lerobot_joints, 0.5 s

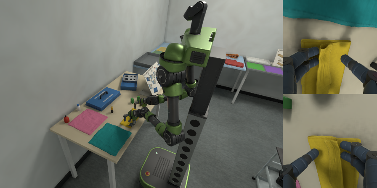R joints -37 -26 108 -60 -41 -108, 404 -101 33, 42 -1 -91, -91 3 -42, 41, tips 0 -30 145, 12 28 146, -12 28 146. L joints -37 -25 108 -60 -40 -110, 406 97 32, 42 1 -91, 91 1 42, 41, tips 0 30 145, 12 -29 146, -12 -28 147. Torso joints 699. Base. Camera -72 979 1014, 32 -77 -56, -91 -42 6
{"right_j1.pos": -37.4, "right_j2.pos": -25.6, "right_j3.pos": 108.3, "right_j4.pos": -60.2, "right_j5.pos": -41.5, "right_j6.pos": -108.4, "right_grip.pos": 32, "right_thumb_x.pos": 0.0, "right_thumb_y.pos": -30.1, "right_thumb_z.pos": 145.1, "right_index_x.pos": 11.5, "right_index_y.pos": 27.8, "right_index_z.pos": 146.2, "right_middle_x.pos": -11.5, "right_middle_y.pos": 28.0, "right_middle_z.pos": 146.2, "left_j1.pos": -37.0, "left_j2.pos": -25.3, "left_j3.pos": 108.0, "left_j4.pos": -59.6, "left_j5.pos": -40.0, "left_j6.pos": -109.5, "left_grip.pos": 32, "left_thumb_x.pos": 0.0, "left_thumb_y.pos": 29.7, "left_thumb_z.pos": 145.4, "left_index_x.pos": 11.5, "left_index_y.pos": -28.6, "left_index_z.pos": 146.4, "left_middle_x.pos": -11.5, "left_middle_y.pos": -27.9, "left_middle_z.pos": 146.7, "t1.pos": 698.5, "forward.pos": 0.0, "left.pos": 0.0, "turn_left.pos": 0.0}

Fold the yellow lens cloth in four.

{"right_j1.pos": -38.7, "right_j2.pos": -26.7, "right_j3.pos": 110.8, "right_j4.pos": -58.8, "right_j5.pos": -43.5, "right_j6.pos": -109.7, "right_grip.pos": 32, "right_thumb_x.pos": 0.0, "right_thumb_y.pos": -29.1, "right_thumb_z.pos": 145.1, "right_index_x.pos": 11.5, "right_index_y.pos": 29.0, "right_index_z.pos": 146.7, "right_middle_x.pos": -11.5, "right_middle_y.pos": 27.6, "right_middle_z.pos": 146.4, "left_j1.pos": -38.2, "left_j2.pos": -26.5, "left_j3.pos": 110.6, "left_j4.pos": -58.0, "left_j5.pos": -41.9, "left_j6.pos": -111.0, "left_grip.pos": 32, "left_thumb_x.pos": 0.0, "left_thumb_y.pos": 28.9, "left_thumb_z.pos": 145.4, "left_index_x.pos": 11.5, "left_index_y.pos": -28.4, "left_index_z.pos": 146.4, "left_middle_x.pos": -11.5, "left_middle_y.pos": -28.0, "left_middle_z.pos": 146.6, "t1.pos": 698.5, "forward.pos": 0.0, "left.pos": -0.1, "turn_left.pos": 0.0}
